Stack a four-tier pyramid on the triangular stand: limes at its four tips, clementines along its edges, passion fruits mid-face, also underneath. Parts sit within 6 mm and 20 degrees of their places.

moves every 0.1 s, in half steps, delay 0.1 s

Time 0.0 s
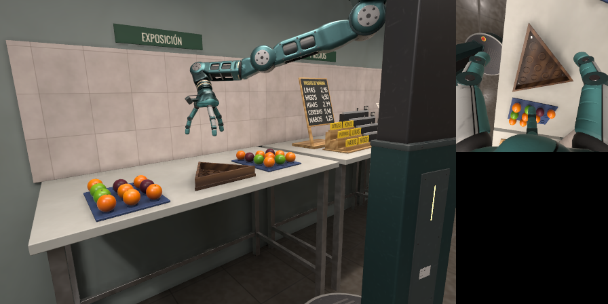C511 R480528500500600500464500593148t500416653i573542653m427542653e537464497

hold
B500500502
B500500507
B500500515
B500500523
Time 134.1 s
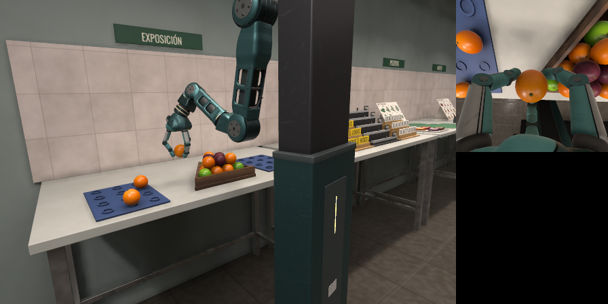C511 R454549501499600505600501510043t500469652i526515652m474515651e513523458

R577480569504526498500
R577486569504524498500
R570496564502518500500
R557506551502510500500
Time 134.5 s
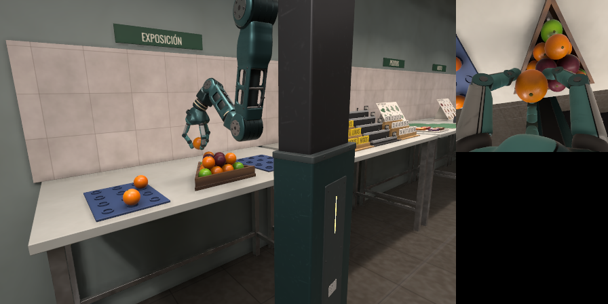C511 R471545516500600507599501490043t500469652i526515652m474515651e516523461

R541514537
R523520521
R509520509
R502514502
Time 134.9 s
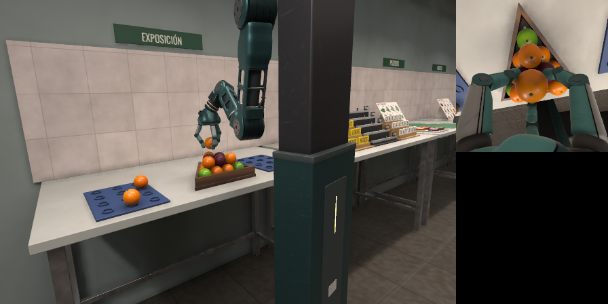C511 R481547524500600508599501485043t500469652i526515652m474515651e518522463

R500508500t500503499i496497499m504497499
Rt500499500i499500500m501500500
Ri501500500m499500500
Rt500499500i501501500m499501500
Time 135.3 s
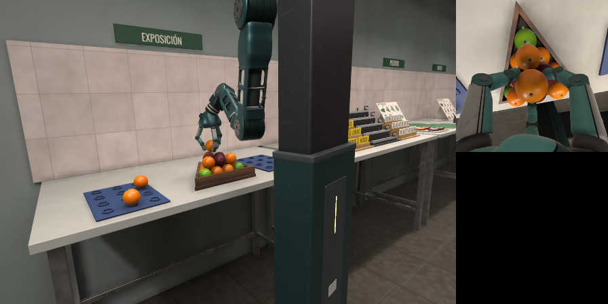C511 R481550524500600508599501485045t500468652i526515652m474515652e518523462

Rt500498500i502501500m498501500
Rt500497500i502501500m498501500
Ri502501500m498501500
hold
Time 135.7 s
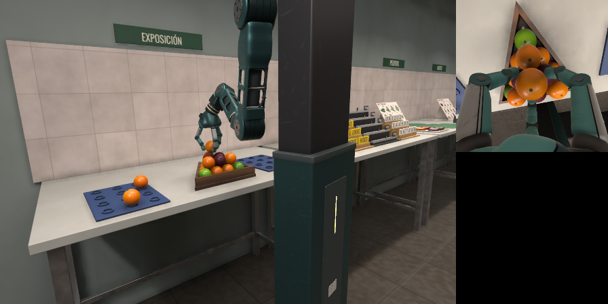C511 R481550524500600508599501485051t500465652i529517652m471517652e518523462

hold
Rm500500499
hold
hold
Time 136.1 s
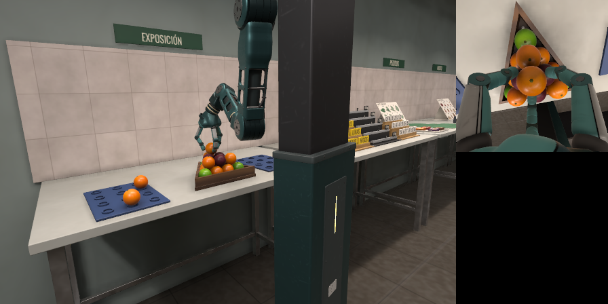C511 R481550524500600508599501485053t500464652i530517652m470517652e518523462

R500486500
R500470498t500498500i502501500m498501501
R493448489500498500500t500497500i504502500m496502501
R483434476498496500500t500497500
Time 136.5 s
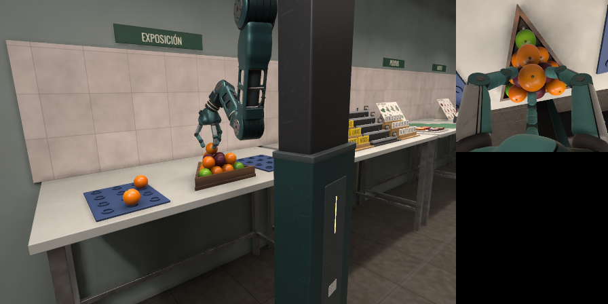C511 R481545524500600508599501485055t500463652i531518652m469518652e518522463

R469438460498494498500t500498500
R455454445496492499500m498501500
R443480431496490499500t500499500i501501500
R438504423496488499500
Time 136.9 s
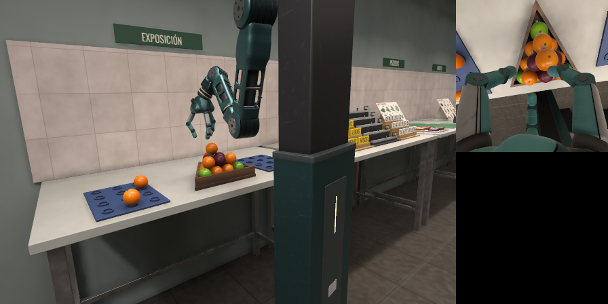C511 R473533514501600507600500491062t500461652i534519652m466520652e514521467

R438520419496488499500
R438528421496488499500
R438534425494488499500
R438538425494488499500
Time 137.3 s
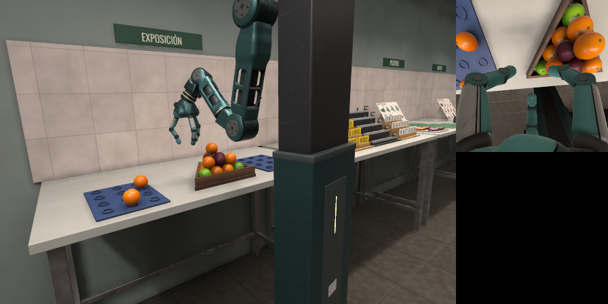C511 R459538497502600504600498500063t500460652i534520652m465520652e512522460

R438538425496488499500
R440538425496488499500
R440538425494486499500
R440538425494486499500
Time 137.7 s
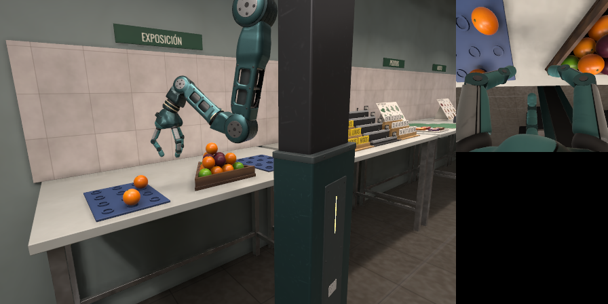C511 R446546480504600501599496509063t500460652i534520652m465520652e511523455

R438536425496488500500
R438536425496488500500
R438534423496488499500
R438532423496490499500
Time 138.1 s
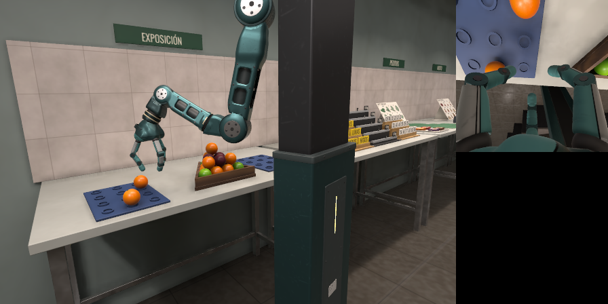C511 R433555463506600498598494519063t500460652i535520652m465520652e507522452

R441528429496492500500
R448524438496494500500
R464520454
R480514472
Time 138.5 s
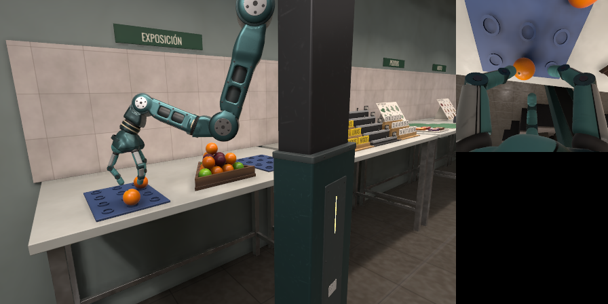C511 R421561448508600497597493525063t500460652i535520652m465520652e498520450

R491506489
R498502498
R500500500
hold
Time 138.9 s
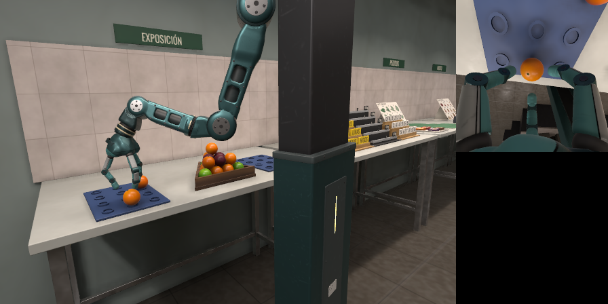C511 R419562445507600496597494525063t500460652i535520652m465520652e496519449

R500502500
R502510500
R502522500
R502534500
R502540500t500502500i498499500m502499500
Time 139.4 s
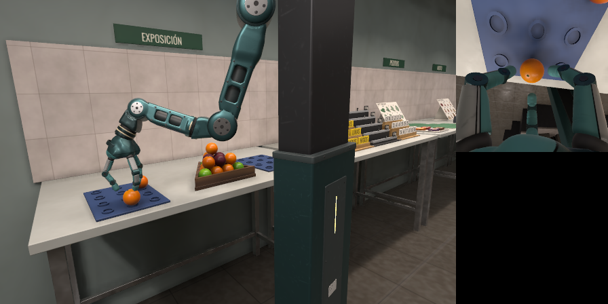C511 R419565445507600496597494525063t500460652i535520652m465520652e497520449

R502536500i496498500m503498500
R500526500t500506499i492495498m507496498
R500516500t500504500i497498500m503498500
R500508500t500504501i496498501m503498501
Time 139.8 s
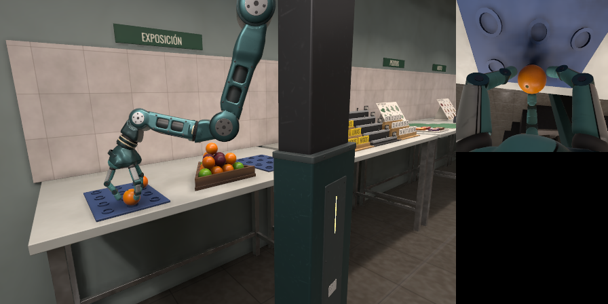C511 R420572445507600496597494525056t500463652i531518652m469518652e498520449

R500504500t500503501i501501501m498501501
Rt500504500
Rt500502499i496498498m504498499
Rt500505498i491495497m509495498
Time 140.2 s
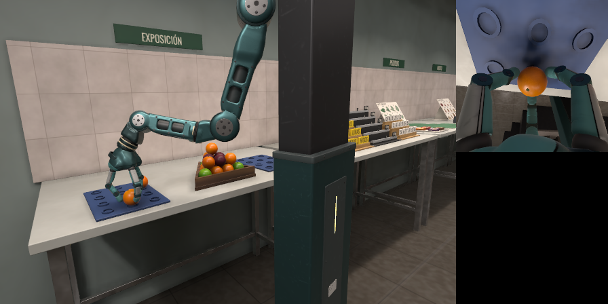C511 R419573445507600496597494525053t500467653i530518653m469518652e498520449

Rt500508497i487493496m512493496
Rm511494497
R502498500
R505488505i490494497
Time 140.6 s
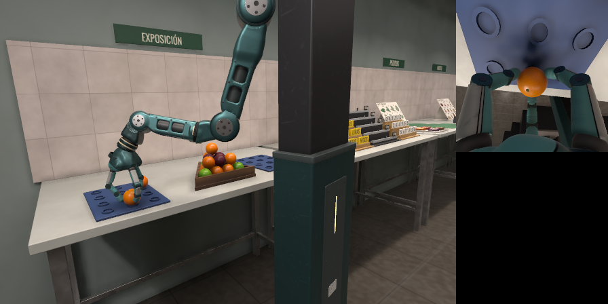C511 R420573445507600496597494525048t500468652i528516652m471517652e498520449

R512474515i490494497
R530462533500504502500
R551456552500508504500
R567456566501512506500
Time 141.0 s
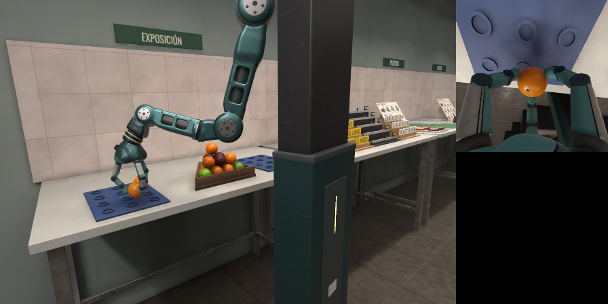C511 R424567450506600496597495523048t500468652i528516652m471517652e501521450

R574460573501518506500
R576464573501520506500
R576468573501520506500
R574470575501520506500
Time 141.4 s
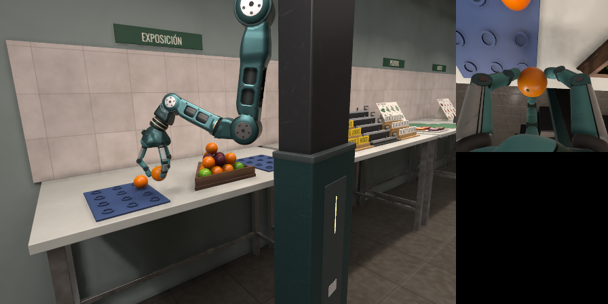C511 R440559466500600496600501510048t500468652i528516652m471517652e515523450

R576468575501520506500i490493497m509493497
R578468575501520506500i490493497m509493497
R578468573501520506500i490493497m509493497
R576468573503520506500i490493496m509493496
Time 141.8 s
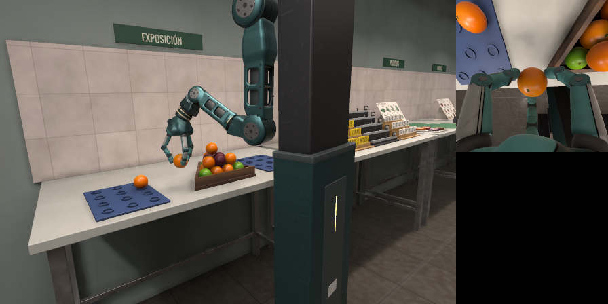C511 R457552482493600496600506494048t500468652i528516652m471517652e524524447

R576470575503522506500i490492496m509493496
R576472575501520506500i490492496m509493496
R574476575501516506500i491492497m509493497
R563492571500512502500i491492496m509493497
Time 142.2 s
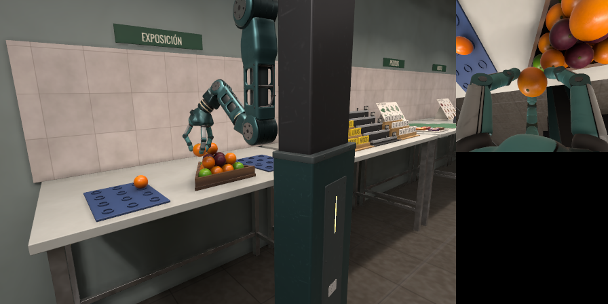C511 R473545498487599498597512480048t500468652i528516652m471517652e525524445

R550508560500506500500i491492496m509493497
R528518543i491492496m509493497
R511522525i491492497m509493497
R503518512i491492497m509492497
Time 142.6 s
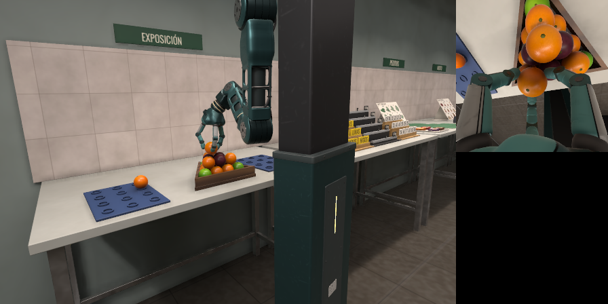C511 R482547510486599499596513476048t500468652i528516652m471517652e523524450

R500512504t500505499i493494498m507494498
Rt500502499i498498499m502498499
R500502500t500499500i501500500m499500500
Rt500499500m499501500
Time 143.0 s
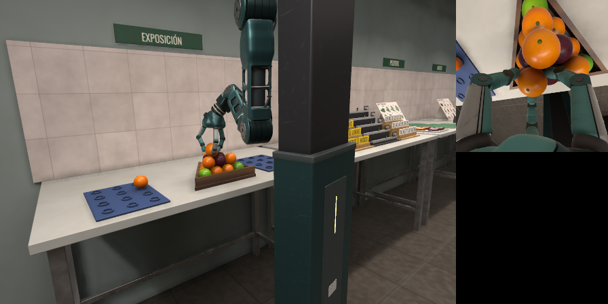C511 R482550511486599499596513476050t500468652i529517652m471517652e523524450

Rt500498500i501501500m499501500
hold
hold
hold
hold
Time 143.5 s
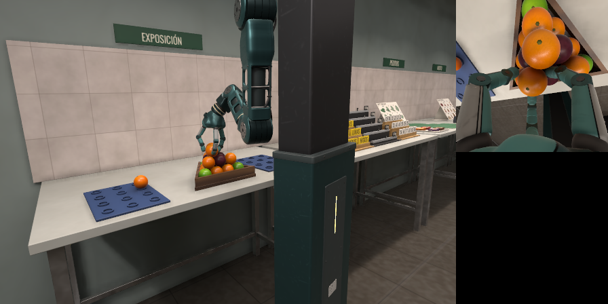C511 R482550511486599499596513476054t500465652i531518652m469518652e523524450

R500486500
R500470500t500498500i502501500m499501500
R498450498
R492440497500500498500t500498500
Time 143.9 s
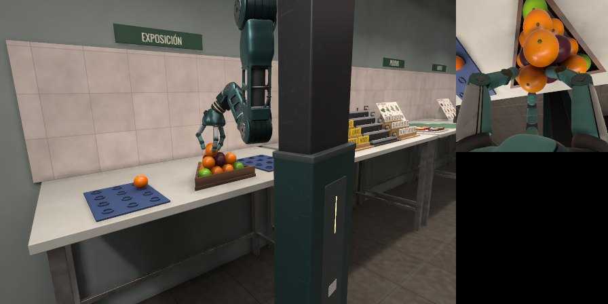C511 R482546511486599499596513476054t500465652i531518652m469518652e522524452

R475454491500498498500t500498500i501501500m499501500
R454478484500496498500
R431504476501496496500m499501500
R414524470501496494500
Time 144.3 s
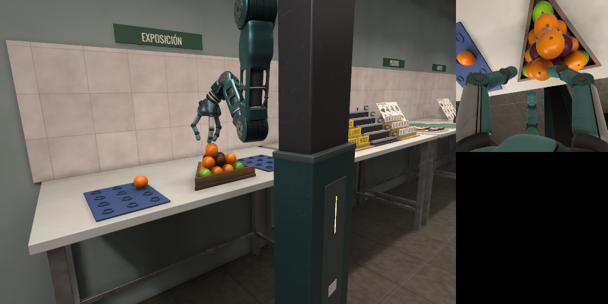C511 R477537509488599499597512477059t500462652i533519653m468519652e520523457

R407534467499494494500
R405538467500494496500
R406540469501494496500
R406538469501496496500
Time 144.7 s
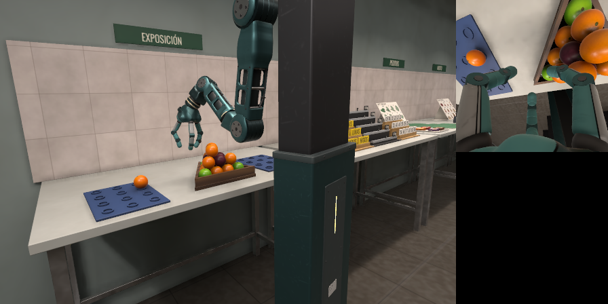C511 R457544502493600499598507481059t500462652i533519653m467519652e515523457

R405538467501496496500
R403538468502494498500
R405538467500494498500
R406538469500494496500
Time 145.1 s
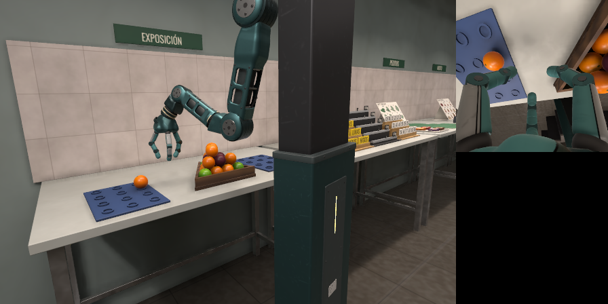C511 R437552495497600500599503485059t500462652i533519653m467519652e506521459

R412538471501496496500
R422536473
R443528481500498500500
R467520490
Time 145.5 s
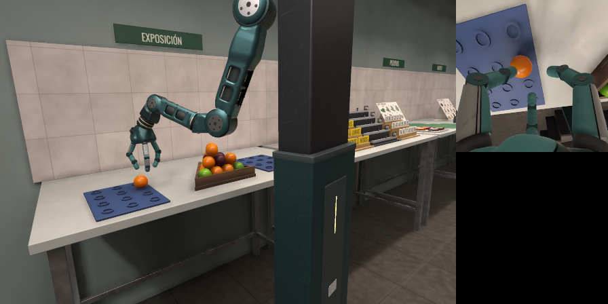C511 R418560488500600500599500488059t500462652i533519653m467519652e494518460

R486510498
hold
R502500500
hold
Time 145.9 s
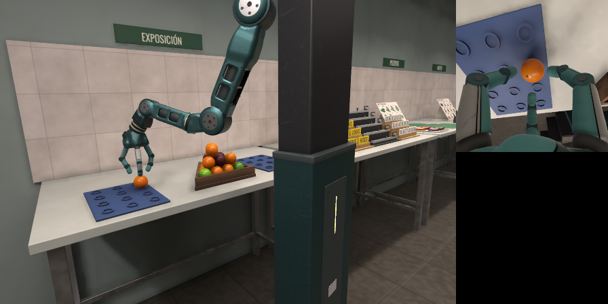C511 R413563487500600500599500489059t500462652i533519653m467519652e491516461

R500502500
R500514500
R500528500t500502501i498499500m502499501
R502534500t500502500i496498499m503498500
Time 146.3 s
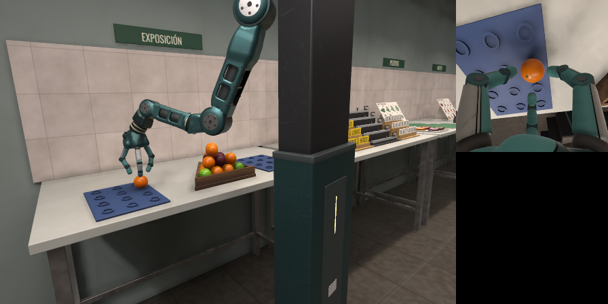C511 R413564487500600500599500489059t500462652i533519653m467519652e491517461

R500530500t500506499i492495498m508496498
R500522500t500504500i497498500m503498500
R500514500t500504501i497498501m503498501
Rt500503501i502501501m498501501
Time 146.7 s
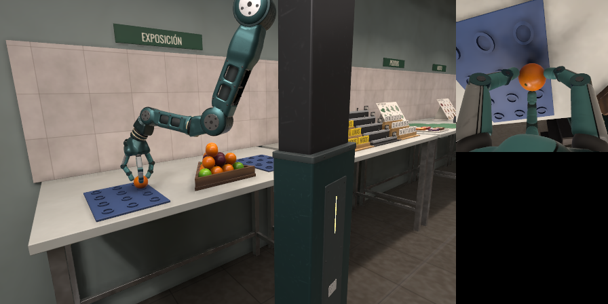C511 R413570487500600500599500489048t500467652i528516651m472516651e492517460

R500504500t500502500
Rt500503499i495497499m505497499
Rt500506498i490494497m510494497
Rt500508497i487492496m513493496
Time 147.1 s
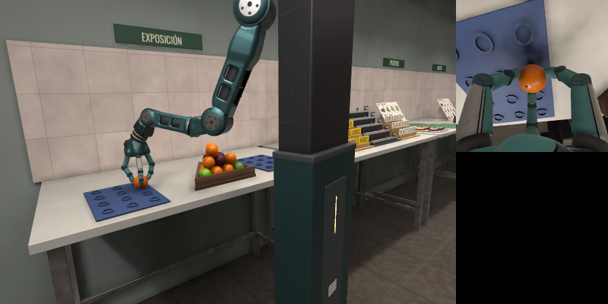C511 R413571487500600500599500489049t500469653i529517653m471517653e492517460

Rt500508497
R502498500m511494496
R506488501
R513476506
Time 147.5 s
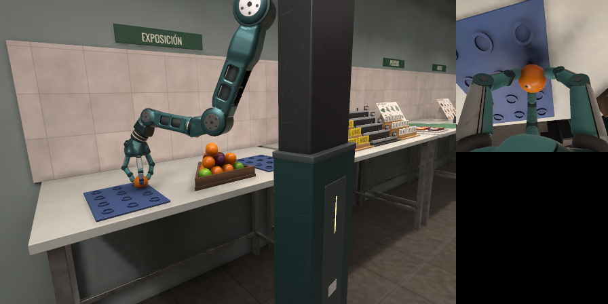C511 R414571487500600500599500489046t500470652i528516652m473516652e492517460

R532458514500504502500
R555444521499506504500
R572438527499510508500
R578438529499514510500
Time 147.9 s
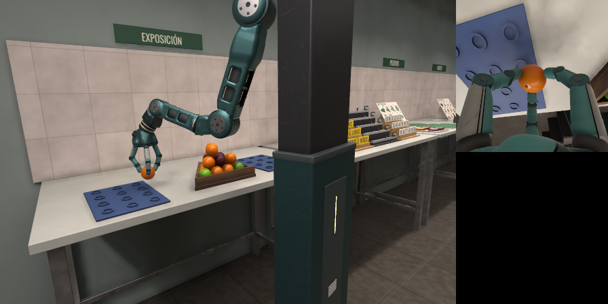C511 R422561490497600500599503486046t500470652i528516652m473516652e497519460

R582442530499518510500
R585446532497520510500
R585448532497520510500
R587450534497522510500
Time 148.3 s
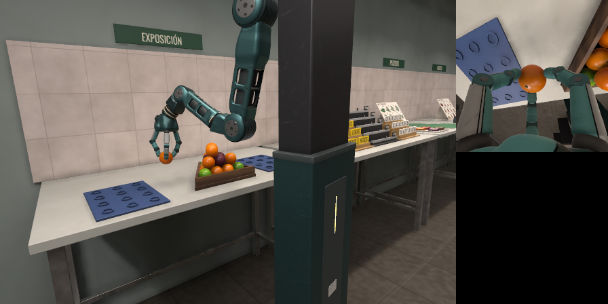C511 R440548497488599499595511472046t500470652i528516652m473516652e510522457

R589452533497526508500
R591454533497528506500
R591458533497530506500
R591464535495532507500
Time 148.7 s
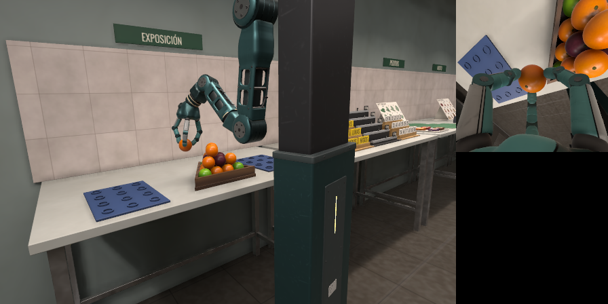C511 R459538504481598500587517454046t500470652i528516652m473516652e518523454

R593468535495532507500i488493495m511495496
R593474535495534505500m511495496
R593486535495536505500m511495496
R589500535495534505500m511495496
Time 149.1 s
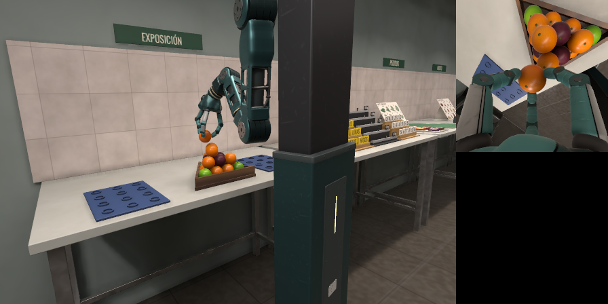C511 R479531511476597502572519433046t500470652i527516652m473516652e521524453

R578520531494528503500m511495496
R564540526496522502500m511495496
R538552517498514500500m511495496
R515556508m511496496
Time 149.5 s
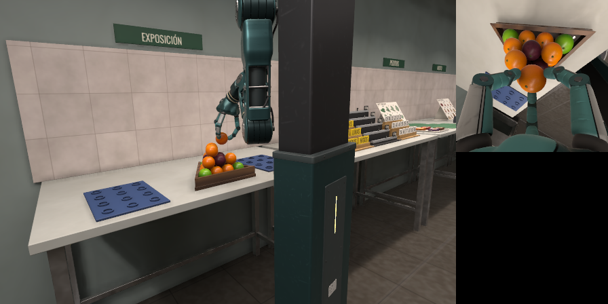C511 R495537518473596503557519420046t500470652i527516652m473516652e523524449

R500544504m511496496
R496530502m511496496
R496520500m512496497
R496514499t500505498i491495497m509497497
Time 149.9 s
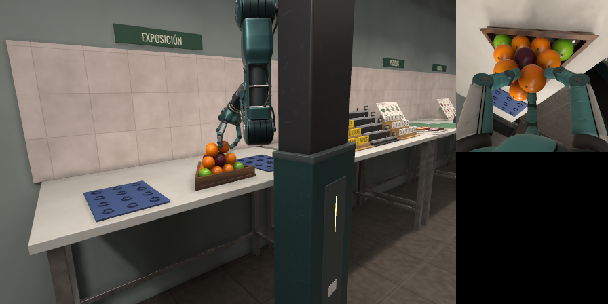C511 R495546518474596503556518419046t500470652i527516652m473516652e524524444

Rt500502499i497498499m503499499
Rt500499500i501500500m499500500
R500500500t500499500i501501500
Rt500498500i501501500m499501500
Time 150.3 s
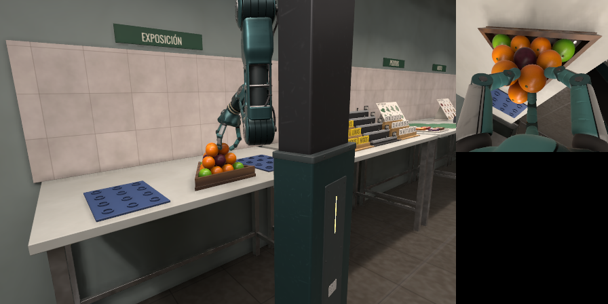C511 R495547518474596503556518419049t500468652i529517652m471517652e524524443

Rt500498500i501501500m498501500
hold
hold
hold
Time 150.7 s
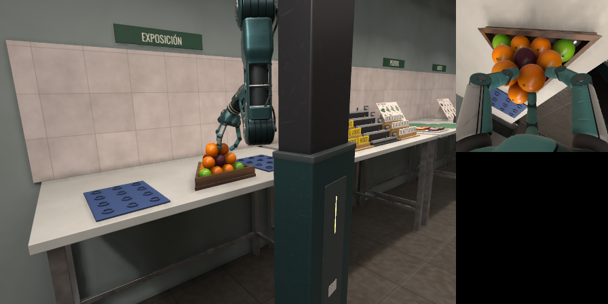C511 R495547518474596503556518419052t500466652i530517652m470518653e524524443

hold
R504486501
R513472506t500498500i502501500m499501500
R535462520500502500500t500495500i504502500m496502500
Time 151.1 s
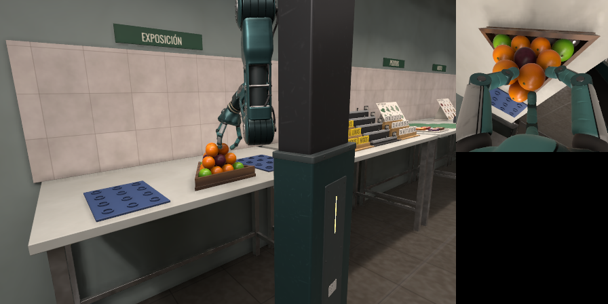C511 R496545519474596503556518419053t500466652i530517652m469518653e524524444

R559462535t500495500i504502500
R580478546500502496500
R591500551499502494500
R593518553499502494500
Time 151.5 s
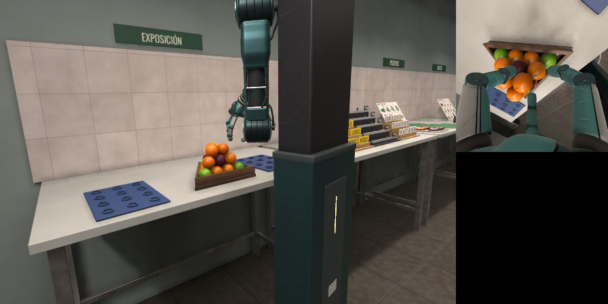C511 R510539527475597504555517419062t500461652i534520653m466520653e524524454

R591528553501502494500
R589534551501502494500
R587538552501502494500
R587542552501502494500
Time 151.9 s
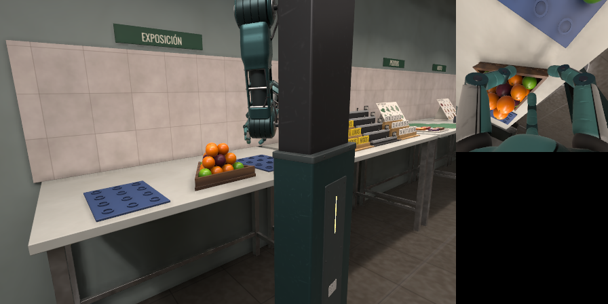C511 R530546538479598504555515418062t500461652i534520653m466520653e530522465

R587542550501502494500
R589542549501502494500
R589540551501504492500
R585534548
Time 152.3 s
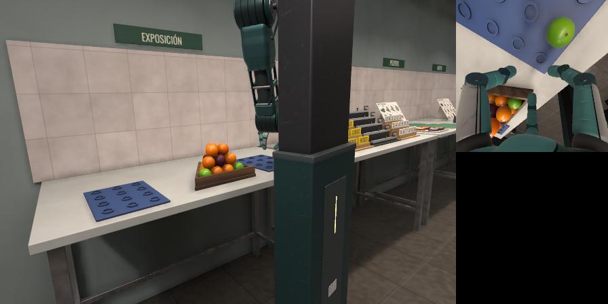C511 R549555549482598505554514417062t500461652i534520653m466520653e537518475

R576528543501502496500
R556522531
R535514520
R515506508
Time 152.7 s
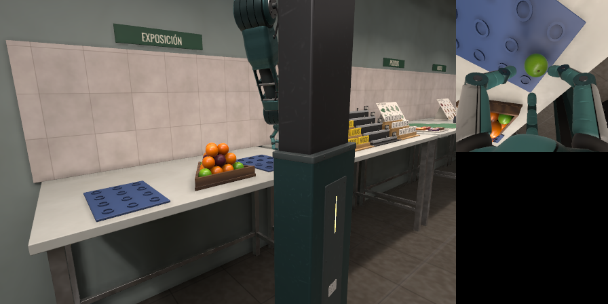C511 R564561558484599505553513416062t500461652i534520653m466520653e546512484

hold
R498500500
hold
R500502500
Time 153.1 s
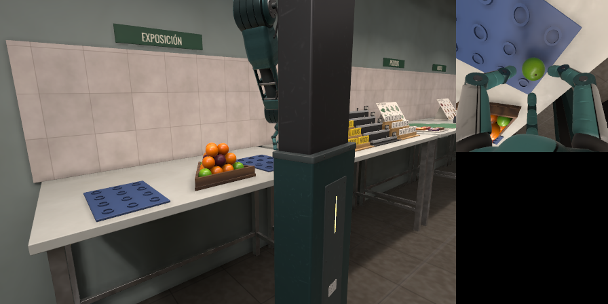C511 R565561559485599505553513416062t500461652i534520653m466520653e548511485

R498512500
R496524500
R496536500
R496542500t500502500i498499500m502499500
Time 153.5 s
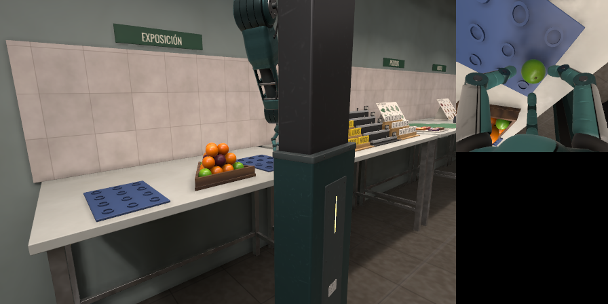C511 R564565559485599505553513416062t500461652i534520653m466520653e547512485

R496538500500500498500i496498499m504498499
R498528500i498499500m502499500
R498518500t500504500i496498500m504498500
R498510500t500504500i496498500m504498500
